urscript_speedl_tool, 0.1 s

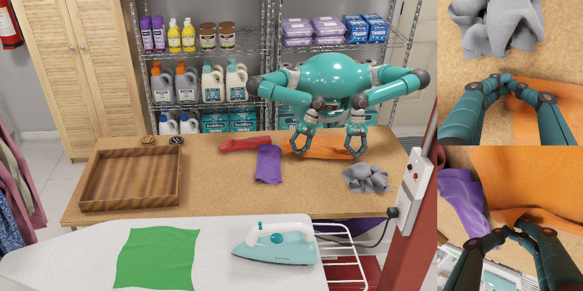R 299 1062 1413, -38 87 -30, 92 38 -9, 0, tips 0 -4 142, 12 8 146, -12 3 144. L 554 1063 1376, -3 94 -34, -100 0 9, 0, tips 0 4 142, 12 -5 145, -12 -6 145. Base. Camera 1102, -3 58 81, 100 5 0

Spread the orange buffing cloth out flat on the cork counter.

speedl(in_tool([0.009, 0.037, 0.020, 0.00, 0.00, 0.00]), a=5) # right
rq_move(255) # right
set_thumb([0.000, 0.000, 0.000]) # right
set_index([0.000, 0.000, 0.000]) # right
set_middle([0.000, 0.000, 0.000]) # right
speedl(in_tool([-0.004, -0.016, 0.031, 0.00, 0.00, 0.00]), a=5) # left
rq_move(255) # left
set_thumb([0.000, 0.000, 0.000]) # left
set_index([0.000, 0.000, 0.000]) # left
set_middle([0.000, 0.000, 0.000]) # left
set_base([0.000, 0.000, 0.00])
